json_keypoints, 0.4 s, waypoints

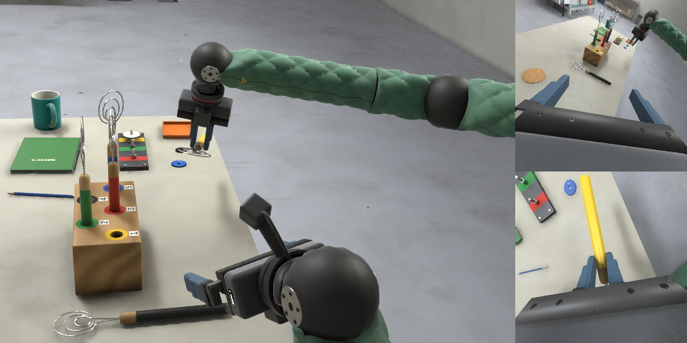R 1058 -62 150, 25 -13 -96, -81 -57 -13, 19. L 517 458 304, 83 -40 -40, -38 -92 13, 110. Camera 82 1008 750, 55 -72 -42, -78 -62 5
{"right": {"points": [1027.9, -45.9, 265.0, 1074.0, -51.0, 152.6, 1042.3, -73.1, 147.4]}, "left": {"points": [417.7, 505.8, 352.1, 492.4, 398.8, 312.4, 541.6, 518.0, 296.1]}}

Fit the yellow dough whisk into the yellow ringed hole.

{"right": {"points": [1026.6, -47.1, 336.8, 1057.8, -32.2, 221.4, 1039.9, -40.1, 217.3]}, "left": {"points": [417.6, 505.7, 352.1, 492.3, 398.6, 312.5, 541.5, 517.9, 296.3]}}
